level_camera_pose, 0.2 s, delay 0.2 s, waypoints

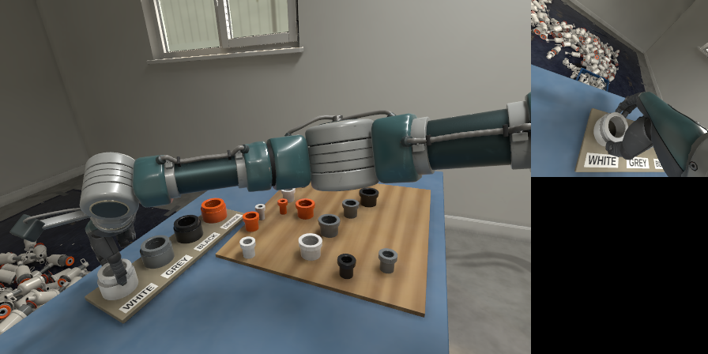R -307 347 438, -2 100 2, -67 -3 74, 54, tips 15 12 125, 24 81 126, 6 81 126, -10 43 56, -22 42 51. Base. Camera 406, -3 40 92, 100 9 0
R423587360498600502433497574054t500500500i500500500m500500500r500500500l500500500 B500500500

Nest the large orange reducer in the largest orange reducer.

R423587359498600501433497575065t500495500i500505500m500506500r500498504l500499503 B499500500
